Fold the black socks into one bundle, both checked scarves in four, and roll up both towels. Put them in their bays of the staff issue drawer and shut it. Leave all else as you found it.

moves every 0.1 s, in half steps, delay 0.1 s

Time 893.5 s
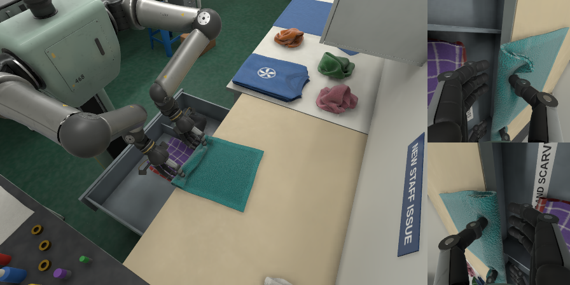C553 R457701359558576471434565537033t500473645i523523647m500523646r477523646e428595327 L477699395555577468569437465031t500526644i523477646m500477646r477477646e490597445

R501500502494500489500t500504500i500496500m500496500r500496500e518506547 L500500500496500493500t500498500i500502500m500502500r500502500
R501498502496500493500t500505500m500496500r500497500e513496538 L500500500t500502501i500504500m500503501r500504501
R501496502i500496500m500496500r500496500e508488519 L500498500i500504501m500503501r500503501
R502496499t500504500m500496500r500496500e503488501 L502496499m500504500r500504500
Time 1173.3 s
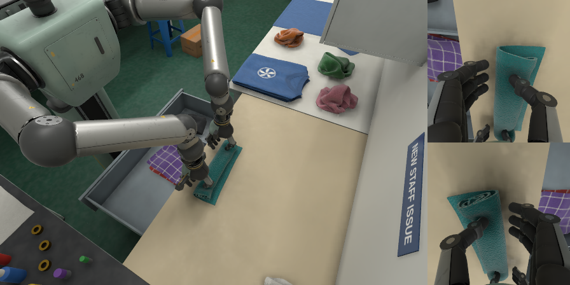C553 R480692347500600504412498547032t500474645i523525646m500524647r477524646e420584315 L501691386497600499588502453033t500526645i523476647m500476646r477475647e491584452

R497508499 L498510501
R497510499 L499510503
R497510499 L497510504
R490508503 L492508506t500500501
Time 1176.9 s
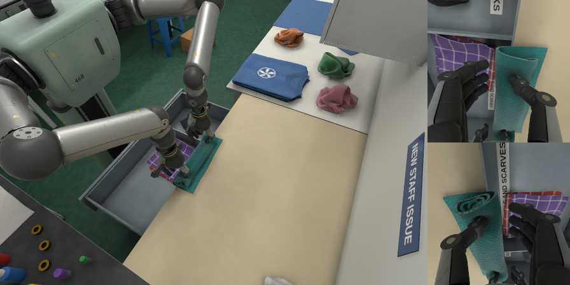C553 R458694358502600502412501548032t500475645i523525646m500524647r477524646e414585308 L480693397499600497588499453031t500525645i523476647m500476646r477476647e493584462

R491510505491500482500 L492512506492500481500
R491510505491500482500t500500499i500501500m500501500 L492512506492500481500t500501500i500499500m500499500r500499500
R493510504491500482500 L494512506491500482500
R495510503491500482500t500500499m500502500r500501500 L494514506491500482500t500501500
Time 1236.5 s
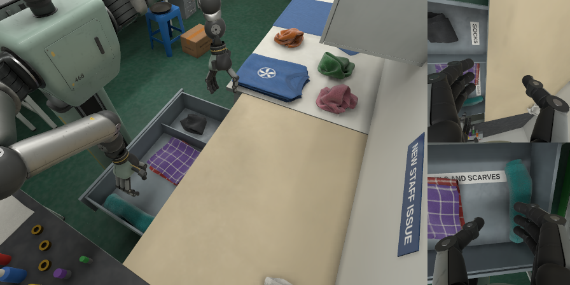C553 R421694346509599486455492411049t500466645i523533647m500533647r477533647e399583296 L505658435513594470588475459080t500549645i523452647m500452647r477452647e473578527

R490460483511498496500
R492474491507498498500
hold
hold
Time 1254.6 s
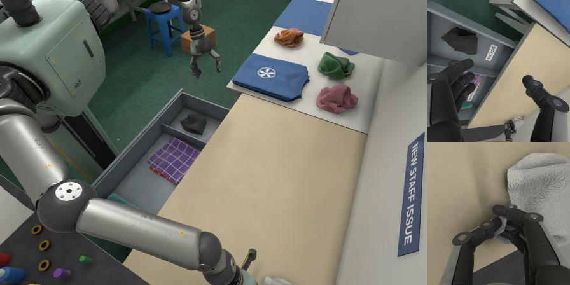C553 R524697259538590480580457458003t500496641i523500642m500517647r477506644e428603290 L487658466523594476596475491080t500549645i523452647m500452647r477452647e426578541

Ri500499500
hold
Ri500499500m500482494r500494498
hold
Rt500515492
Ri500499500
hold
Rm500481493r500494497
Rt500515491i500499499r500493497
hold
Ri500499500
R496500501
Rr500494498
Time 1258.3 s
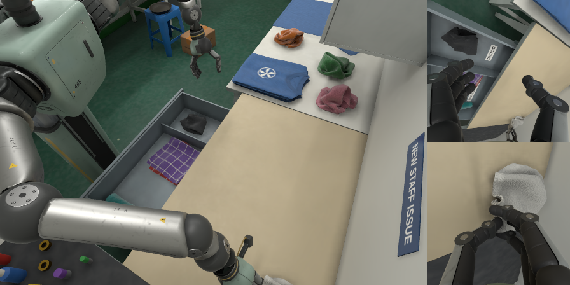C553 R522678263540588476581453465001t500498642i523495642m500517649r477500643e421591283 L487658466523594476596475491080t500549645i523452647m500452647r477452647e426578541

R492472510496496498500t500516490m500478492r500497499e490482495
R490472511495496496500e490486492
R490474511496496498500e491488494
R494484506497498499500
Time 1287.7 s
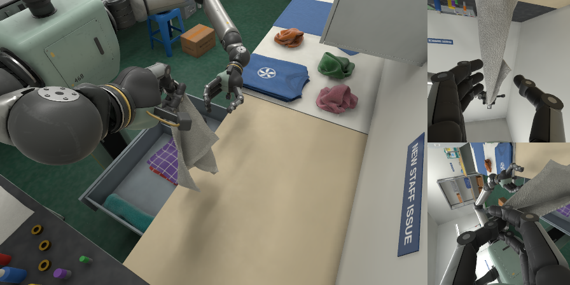C553 R479570336523550583478586454000t500503639i523494641m500519650r477496641e377552296 L501627379469509405595500469050t500534644i523467647m500467647r477467647e483595514

R497500502500484500500 L498492501500502500500
R498502504500484500500 L498492501
R498502504500482500500 L500492500499502498500
R497502502500482500500 L500492500499502498500
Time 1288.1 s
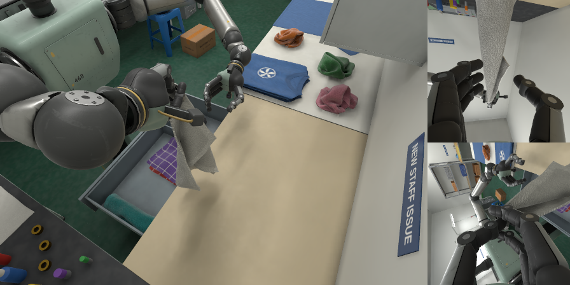C553 R479571337512550585484586452000t500503639i523494641m500519650r477496641e383550299 L501625379468510406595500468050t500534644i523467647m500467647r477467647e483595513

R498500504500482500500 L498494501500502500500
R498500504500484500500 L498494501500502500500
R495500503500490500500
hold
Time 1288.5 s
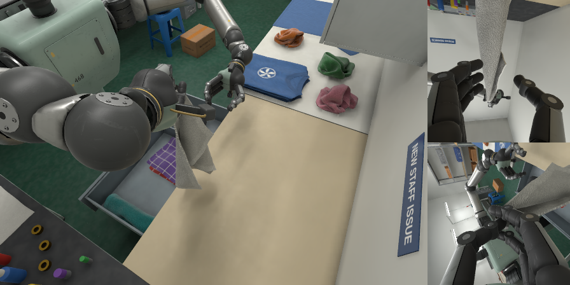C553 R479571337501551586490586450000t500503639i523494641m500519650r477496641e389550303 L502624379466509406594500466050t500534644i523467647m500467647r477467647e483595513

L496498500
hold
hold
hold
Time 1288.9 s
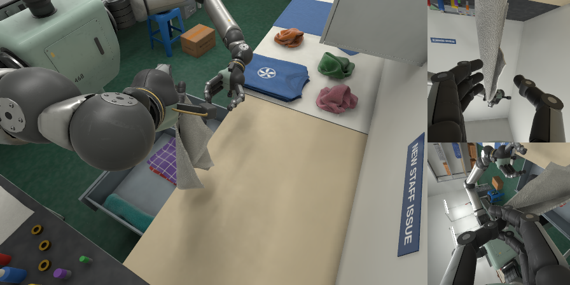C553 R478571337499551586491586450000t500503639i523494641m500519650r477496641e390550303 L501624379466509406594499466050t500534644i523467647m500467647r477467647e483594513

hold
hold
hold
hold
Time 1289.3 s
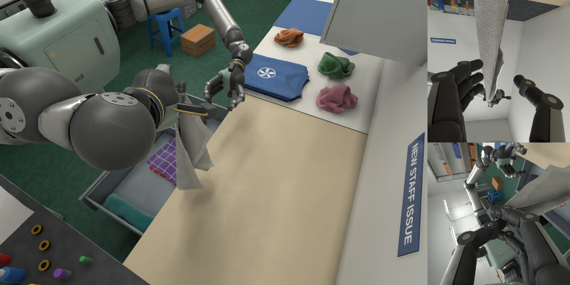C553 R478571337500551586491586450000t500503639i523494641m500519650r477496641e390550303 L501624379466509406594500466050t500534644i523467647m500467647r477467647e483595513

hold
hold
hold
hold
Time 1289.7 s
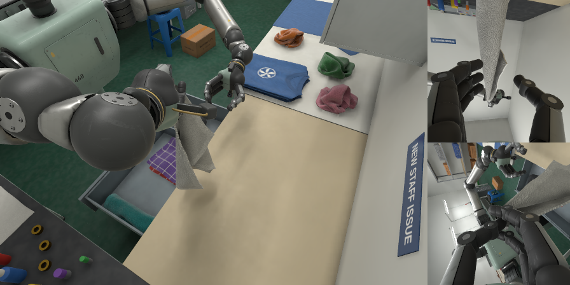C553 R478571337500551586491586450000t500503639i523494641m500519650r477496641e390550303 L501624379466509406594500466050t500534644i523467647m500467647r477467647e483595513

hold
hold
hold
hold
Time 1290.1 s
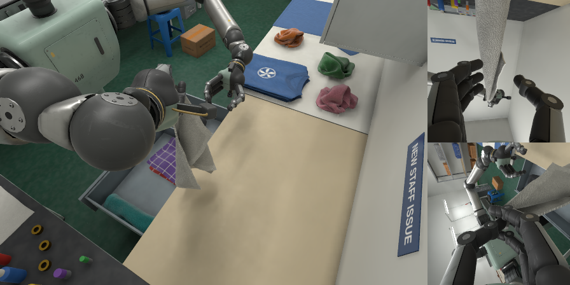C553 R478571337500551586491586450000t500503639i523494641m500519650r477496641e390550303 L501624379466509406594500466050t500534644i523467647m500467647r477467647e483595513

hold
hold
hold
hold
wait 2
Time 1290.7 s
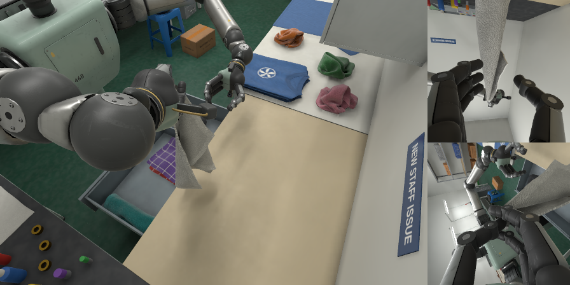C553 R478571337500551586491586450000t500503639i523494641m500519650r477496641e390550303 L501624379466509406594500466050t500534644i523467647m500467647r477467647e483595513

hold
hold
hold
hold
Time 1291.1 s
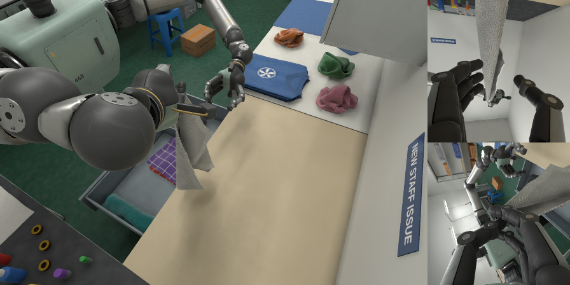C553 R478571337500551586491586450000t500503639i523494641m500519650r477496641e390550303 L501624379466509406594500466050t500534644i523467647m500467647r477467647e483595513

hold
hold
hold
hold
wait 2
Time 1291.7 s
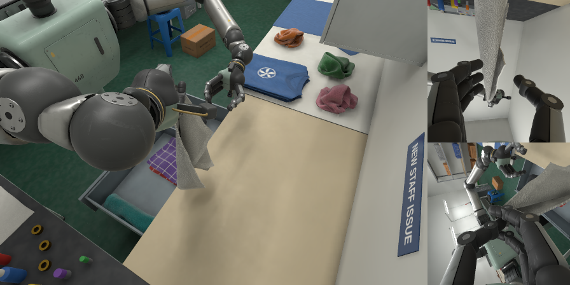C553 R478571337500551586491586450000t500503639i523494641m500519650r477496641e390550303 L501624379466509406594500466050t500534644i523467647m500467647r477467647e483595513

hold
hold
hold
hold
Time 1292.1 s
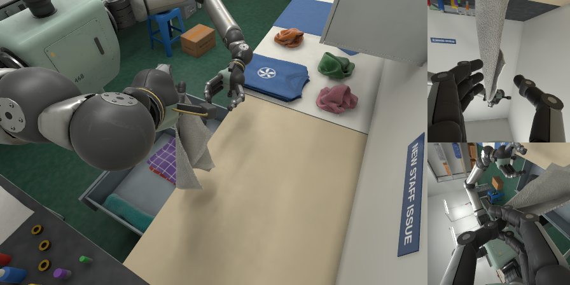C553 R478571337500551586491586450000t500503639i523494641m500519650r477496641e390550303 L501624379466509406594500466050t500534644i523467647m500467647r477467647e483595513

hold
hold
hold
hold
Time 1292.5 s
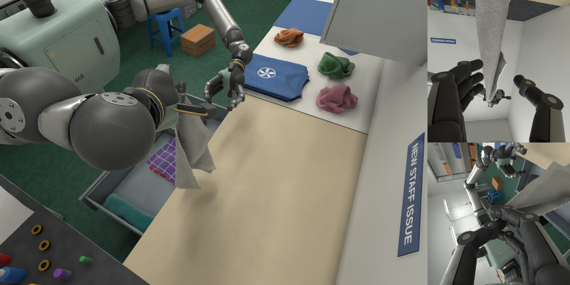C553 R478571337500551586491586450000t500503639i523494641m500519650r477496641e390550303 L501624379466509406594500466050t500534644i523467647m500467647r477467647e483595513

hold
L499496498500502500500i500501500r500501500
L507484489502506496500t500497501i500504500m500504500r500504500
L518470475506512490500t500493501i500506500m500505500r500505500
L519466470506514487500t500496501i500506500m500505500r500505500
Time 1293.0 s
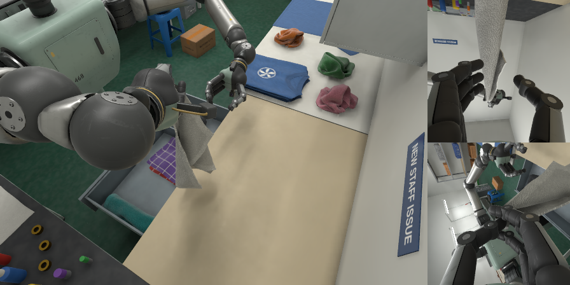C553 R478571338500551586491586450000t500503639i523494641m500519650r477496641e390550303 L503622378463511408593498463047t500533645i523468647m500468647r477469647e484594511

L518468468508516486500t500495500i500506500m500505500r500506500
L513472471509514488500t500495500i500506500m500505500r500506500
L511472472507514489500t500498500i500501500m500501500r500501500
L510476473507514489500t500493498i500504499m500503499r500503499
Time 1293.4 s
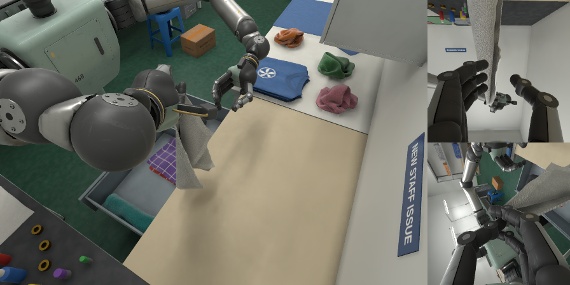C553 R478571337500551586491586450000t500503639i523494641m500519650r477496641e390550303 L507616371455520413588492452035t500527645i523475647m500474647r477475647e488587501

L507480473509514488500t500498500i500501500m500502500r500502500
L504484475508514486500t500496499i500503499
L500488477506514487500t500493498i500504499m500504499r500504499
L496490477507514489500t500501500i500499500m500501500r500501500
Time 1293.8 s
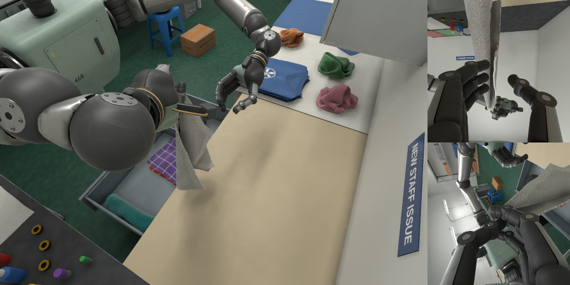C553 R478571337500551586491586450000t500503639i523494641m500519650r477496641e390550303 L508613365448530420581487442030t500524644i523478646m500476647r477477647e491581489

L492492479507514489500t500500501i500501500m500501500r500501500
L490496480505510492500t500498501i500503500m500504500r500503500
L489500481i500504500m500504500r500504500
L485504483t500499500i500500501m500501500r500501500
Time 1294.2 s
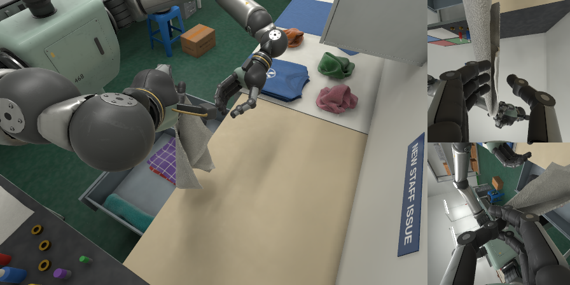C553 R478571337500551586491586450000t500503639i523494641m500519650r477496641e389550303 L507612360443536426574484435025t500522645i523480646m500479646r477480646e491576480

L484504481t500492497i500503499m500503499r500504499
L483508480t500500501i500499500m500499500r500499500
L481510479t500495499i500503500m500502500r500502500
L479512480t500493498i500504499m500504499r500504499
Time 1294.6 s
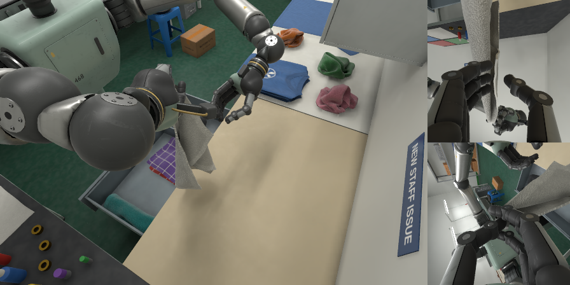C553 R478571337500551586491586450000t500503639i523494641m500519650r477496641e389550303 L504614356443536426575484435019t500518644i523481646m500481646r477482646e491576477

L478514483t500502501i500501501m500501501r500500501
L485510490
Li500498501r500498501
hold
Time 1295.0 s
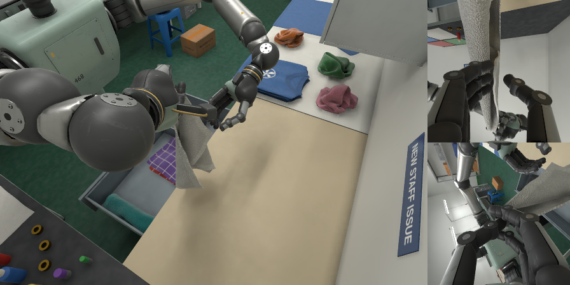C553 R478571337500551586491586450000t500503639i523494641m500519650r477496641e389550303 L501616353443536426575484435018t500518645i523483647m500482647r477482647e492578475

Lt500501500
hold
hold
hold
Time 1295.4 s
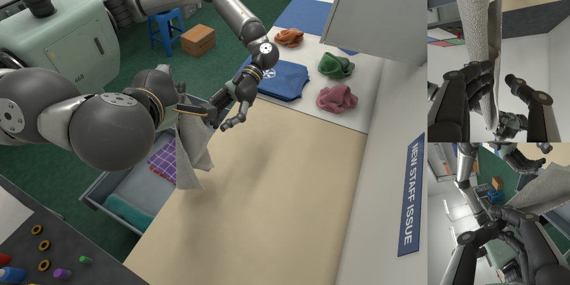C553 R478571337500551586491586450000t500503639i523494641m500519650r477496641e389550303 L501616353443536426575484435020t500519645i523482647m500482647r477482647e492578475

hold
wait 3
L495500499
L490500494
L488502491
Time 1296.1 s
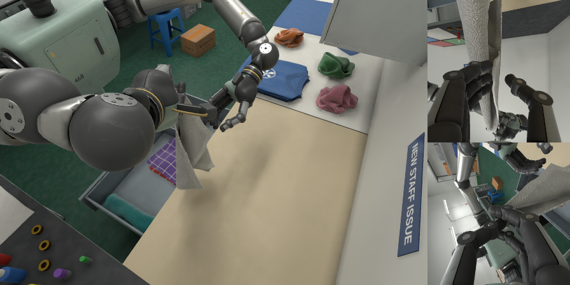C553 R478571337500551586491586450000t500503639i523494641m500519650r477496641e389550303 L501616352443536426575484435020t500519645i523482647m500482647r477482647e492578475

L488502491
L488502491e499494487
L490502492e499496487
L490502492e500502488
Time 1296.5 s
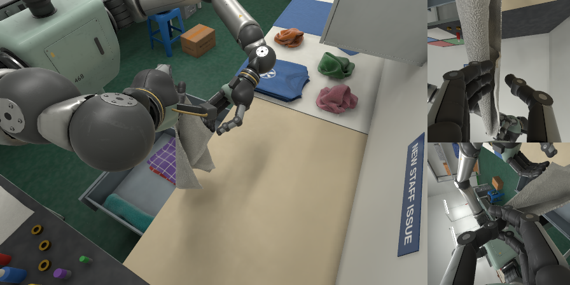C553 R478571337500551586491586450000t500503639i523494641m500519650r477496641e389550303 L498617350443536426575484435020t500519645i523482647m500482647r477482647e492577474

L489504493e501508490
L488504491
L489504490
L490502492
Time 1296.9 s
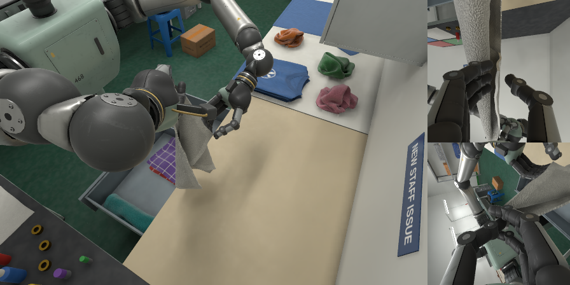C553 R478571337500551586491586450000t500503639i523494641m500519650r477496641e389550303 L496618348443536426575484435020t500519645i523482647m500482647r477482647e492577472

L490504492
L490504492
L490502492
L494500494
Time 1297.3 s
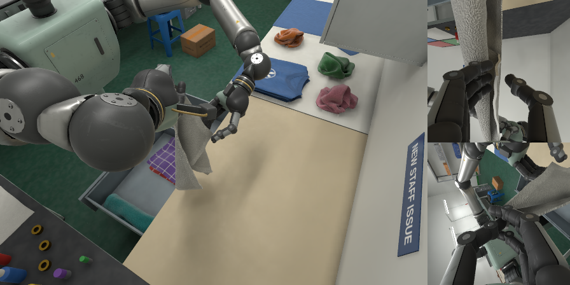C553 R478571337500551586491586450000t500503639i523494641m500519650r477496641e389550303 L495620346443536426575484435020t500519645i523482647m500482647r477482647e492578471

hold
hold
hold
hold
